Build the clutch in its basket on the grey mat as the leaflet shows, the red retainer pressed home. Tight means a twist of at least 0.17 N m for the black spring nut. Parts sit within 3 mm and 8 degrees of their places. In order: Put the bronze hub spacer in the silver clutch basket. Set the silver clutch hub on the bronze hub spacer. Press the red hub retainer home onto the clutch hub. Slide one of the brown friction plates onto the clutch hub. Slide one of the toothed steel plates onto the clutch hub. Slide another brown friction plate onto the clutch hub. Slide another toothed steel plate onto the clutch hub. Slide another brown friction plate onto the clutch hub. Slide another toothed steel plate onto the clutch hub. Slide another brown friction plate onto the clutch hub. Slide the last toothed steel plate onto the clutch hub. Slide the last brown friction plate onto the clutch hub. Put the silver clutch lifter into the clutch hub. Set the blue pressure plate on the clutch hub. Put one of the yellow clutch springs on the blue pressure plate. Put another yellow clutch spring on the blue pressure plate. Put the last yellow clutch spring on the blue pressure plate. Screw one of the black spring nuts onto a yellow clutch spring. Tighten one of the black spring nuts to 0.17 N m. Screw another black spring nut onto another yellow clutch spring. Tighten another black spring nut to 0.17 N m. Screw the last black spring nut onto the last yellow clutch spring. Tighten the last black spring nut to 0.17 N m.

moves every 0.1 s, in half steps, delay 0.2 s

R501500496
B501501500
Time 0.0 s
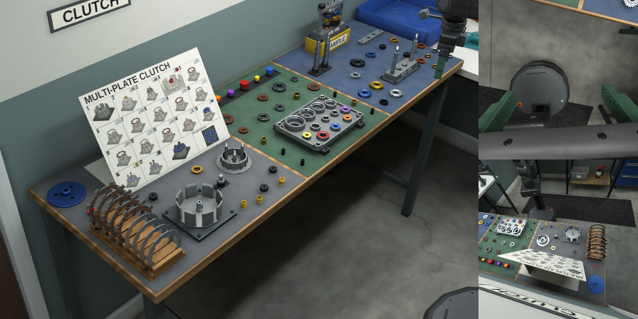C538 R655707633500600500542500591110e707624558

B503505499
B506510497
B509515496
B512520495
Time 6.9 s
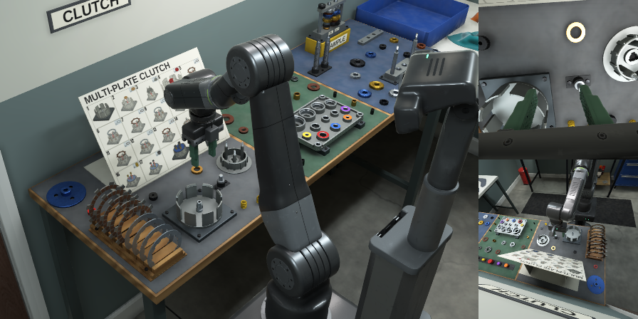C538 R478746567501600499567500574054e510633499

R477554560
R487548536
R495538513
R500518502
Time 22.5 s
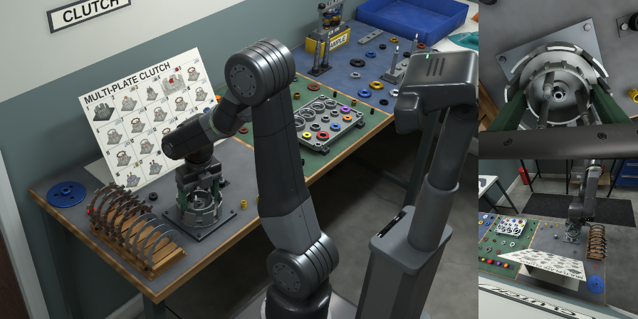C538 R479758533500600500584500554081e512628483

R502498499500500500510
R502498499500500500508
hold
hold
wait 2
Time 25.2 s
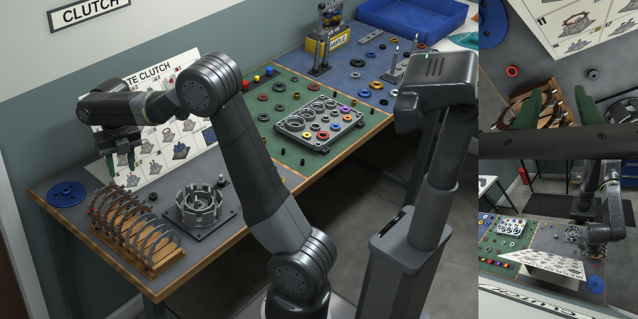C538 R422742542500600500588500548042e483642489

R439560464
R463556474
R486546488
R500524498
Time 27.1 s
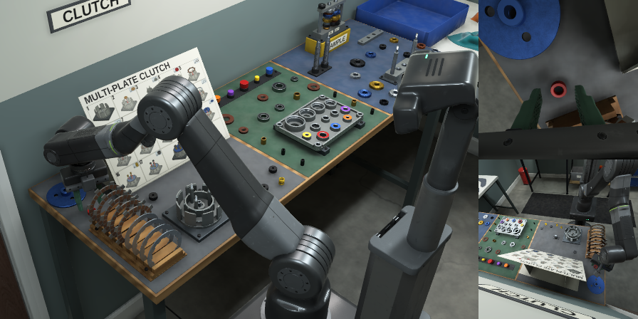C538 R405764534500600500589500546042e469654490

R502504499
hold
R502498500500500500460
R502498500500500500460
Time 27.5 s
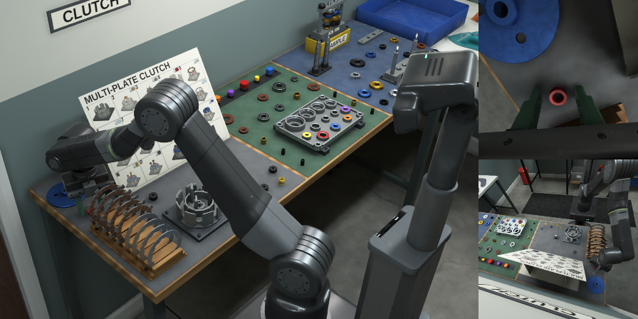C538 R406767534500600500588500547042e468655490

R502500500500500500460
hold
R502498499500500500475
hold
hold
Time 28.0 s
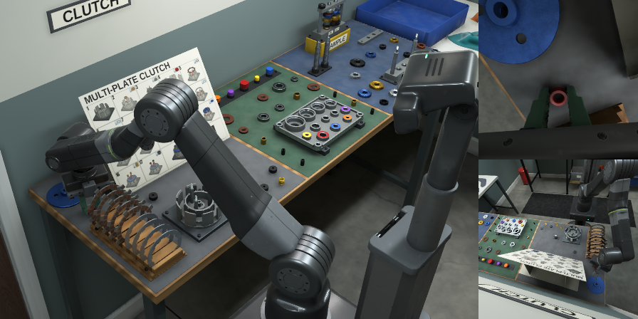C538 R406767534500600500588500547021e467655490

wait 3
R505470503
R513440507500498502500
R532426518500494502500
R556428533500492500500
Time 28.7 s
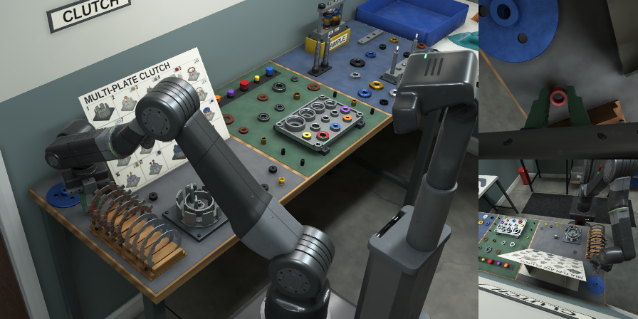C538 R407761535500600500588500547021e471652490

R575436539500488500500
R590446537500486498500
R600458529500486498500
R604466522500484500500
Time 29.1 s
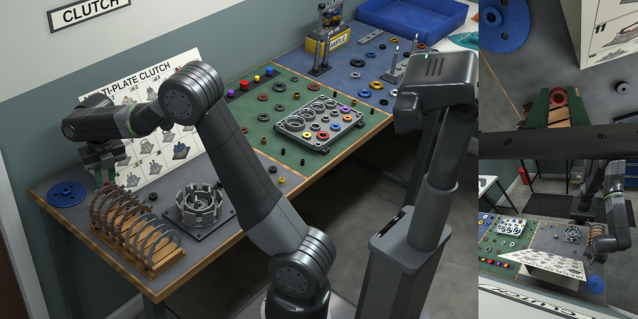C538 R422747543500600500584500555021e484642490

R606472512500484500500
R609476503500484498500
R610480490500484498500
R608486480500484500500
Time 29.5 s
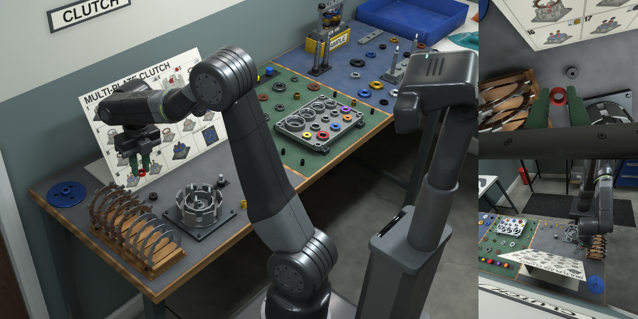C538 R445741546499600500576501565021e500633488

R605492469500486500500
R600498461500488498500
R587506458500492498500
R568514459500496498500
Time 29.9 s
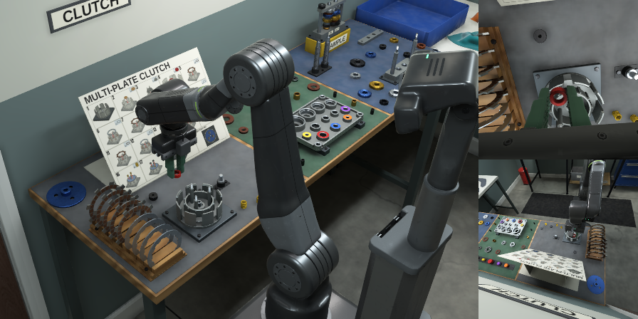C538 R469739539499600500569500573021e515626480

R540526473
R516538487
R503544497
R500542500
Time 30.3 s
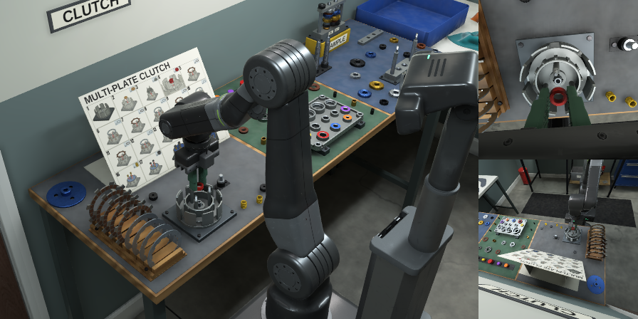C538 R478745533500600500568500574021e519625477

R500526500
hold
hold
hold
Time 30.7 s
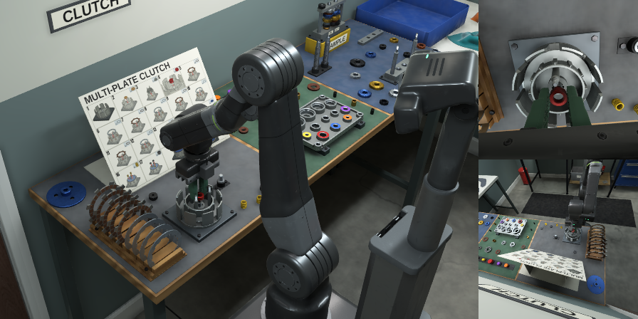C538 R478751533500600500568500574021e516626480

hold
hold
R498500500
hold
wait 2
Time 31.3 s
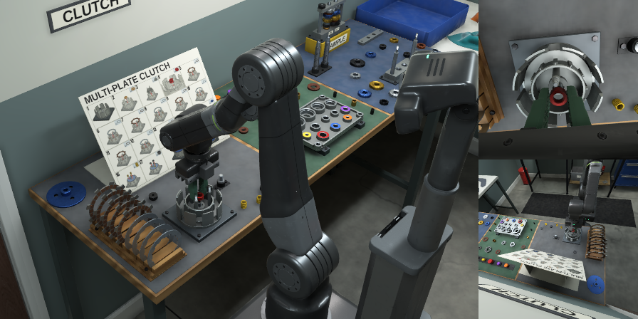C538 R478751533500600500568500574021e515626480

R500508498500498502500
R500518498
R500522500
R502524500
R502524499
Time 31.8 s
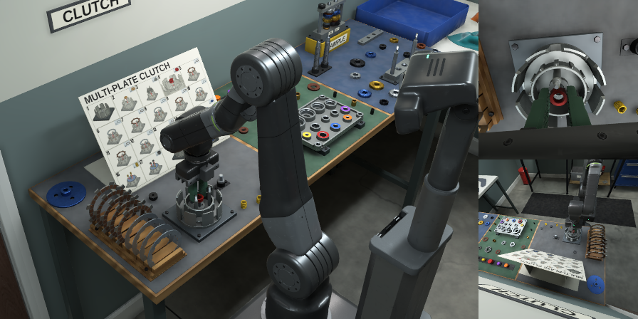C538 R478753533499600500567500574021e514627482

R500526498
R500524498
R500530498
R500530498
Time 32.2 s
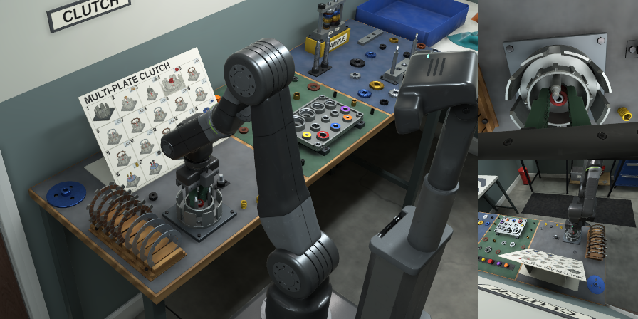C538 R478757534499600500567500574021e511628484

hold
R500500502
R500500502500500500500
hold
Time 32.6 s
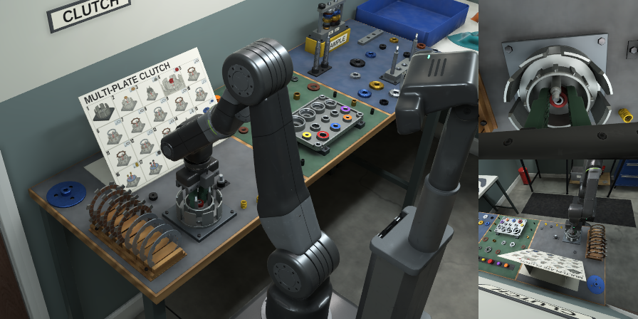C538 R478758534500600500567500574021e511628484

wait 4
R498498501
hold
hold
R498498501500500500510
R498498501500500500507
hold
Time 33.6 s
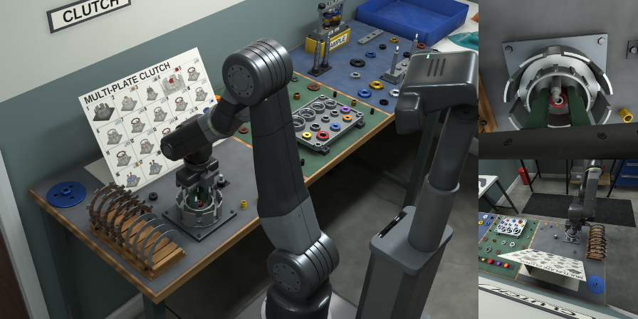C538 R478758534500600500567500574021e511628484

R500500500
hold
hold
hold
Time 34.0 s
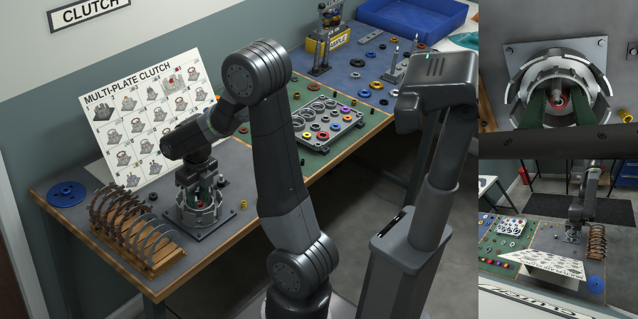C538 R477758534500600500567500574028e511628484

hold
hold
hold
R502500499
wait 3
R500474498
R502450499
R502436499
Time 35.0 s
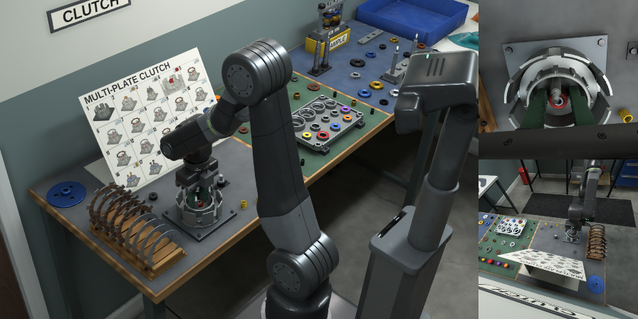C538 R478757534500600500567500574028e512628483

R499434498500500502540
R488440491500500506540
R474448481499502512540
R449454465498504526540
